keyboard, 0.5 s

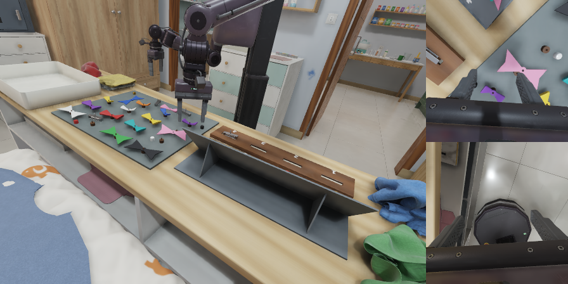R -297 322 1231, 0 100 0, 23 0 97, 110. L -37 298 615, 0 100 0, -99 0 -17, 65. Base. Camera 1157, 6 53 85, 99 -12 0

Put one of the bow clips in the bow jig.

L> d55 w2 q20 x40
